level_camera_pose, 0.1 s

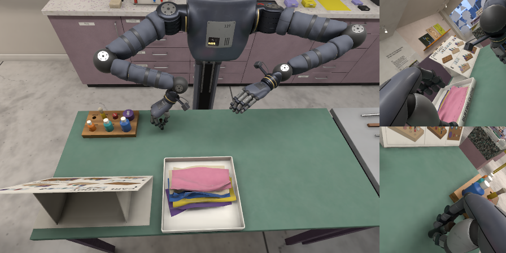R -114 777 587, 0 100 0, -90 0 -44, 8, tips 15 33 124, 24 54 126, 6 58 126, -9 41 59, -21 41 53. L 219 621 561, -44 84 -32, 71 54 45, 65, tips 15 -7 124, 21 -87 126, 4 -87 125, -12 -88 121, -27 -89 109. Base. Camera 826, 2 80 59, 100 -3 0
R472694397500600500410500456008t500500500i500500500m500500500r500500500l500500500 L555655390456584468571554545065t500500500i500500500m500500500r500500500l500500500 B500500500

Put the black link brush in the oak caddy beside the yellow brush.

R471691397500600500410500456000t501512496i498494498m500493497r500501499l500500499 Ll500499500
